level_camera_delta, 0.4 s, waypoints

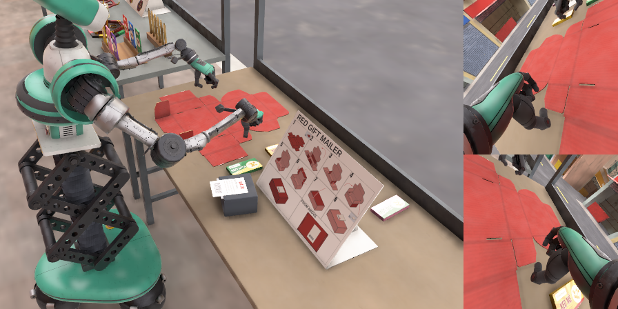R 60 1065 1541, 2 99 14, 21 -14 97, 26, tips 16 19 106, 16 75 107, 6 44 74, -10 41 66, -21 39 60. L -111 1068 1870, 12 99 -7, -92 14 38, 26, tips 16 -19 106, 16 -75 107, 6 -44 75, -10 -40 66, -21 -39 59. Base. Camera 1111, 0 61 79, 100 0 0

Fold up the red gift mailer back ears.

R508548498499501498501t500500500i500500500m500500500r501500500l500500499 L503547508502500500501t501500500i500500500m500501500r500500500l500500500 B500500500
